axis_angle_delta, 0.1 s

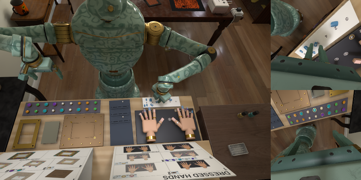R 358 -294 1032, -2 1 -100, 1 -100 -1, 110. L 398 279 823, 0 0 -100, 82 57 0, 19. Base. Camera 784 75 1682, -47 7 -88, 5 100 5

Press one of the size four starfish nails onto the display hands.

right position: 0.0 0.0 0.0
left position: 0.0 0.0 -0.3
base: 0.0 0.0 0.0
